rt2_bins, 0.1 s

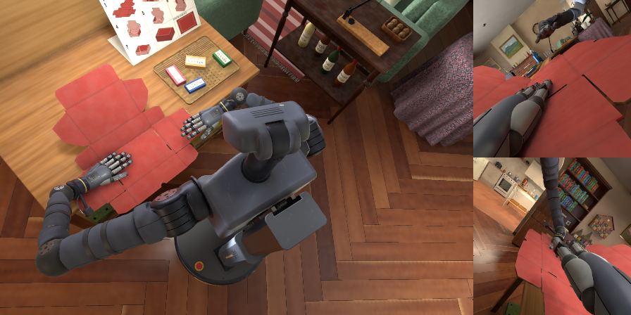R 367 -42 819, -4 48 -87, -8 87 49, 29, tips 56 104 74, 26 143 96, 4 154 102, -17 145 98, -40 121 88. L 398 335 724, 10 -43 -90, -21 87 -44, 31, tips 55 -104 73, 27 -145 95, 4 -155 100, -18 -146 96, -40 -123 85. Base. Camera -81 271 1917, 24 -32 -91, -52 -84 16

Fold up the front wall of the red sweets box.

0 113 136 121 130 128 128 177 128 128 128 128 128 128 128 128 128 128 128 128 128 128 128 128 128 128 128 128 128 178 128 128 128 128 128 128 128 128 128 128 128 128 128 128 128 128 128 128
